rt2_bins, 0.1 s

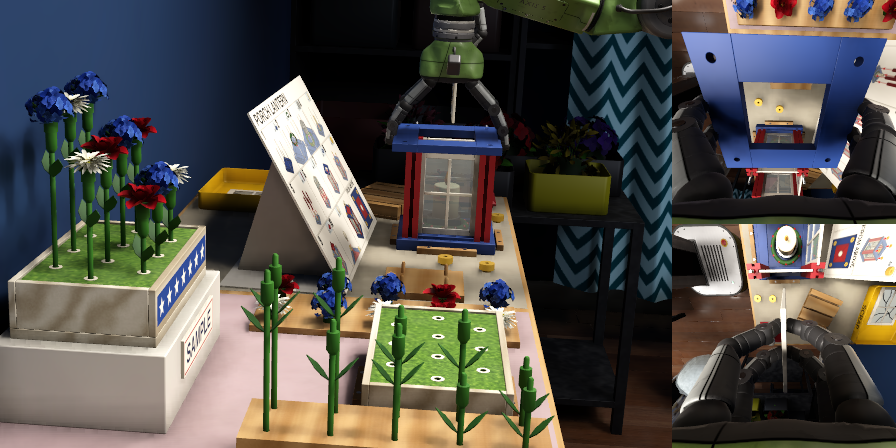R 561 -133 310, 0 -1 -100, 100 1 0, 0, tips 19 -6 145, 18 7 146, -18 7 146, -18 -6 145. L 578 251 224, 0 0 -100, 100 -1 0, 126, tips 18 83 140, 18 -83 140, -18 -83 140, -18 83 140. Base. Camera 608 1901 537, 8 -96 -26, -100 -9 3

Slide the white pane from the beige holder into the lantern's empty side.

0 124 147 128 128 128 128 255 128 128 128 128 128 128 128 128 128 128 128 128 128 128 128 128 128 128 0 128 128 128 128 128 128 128 128 128 128 128 128 128 128 128
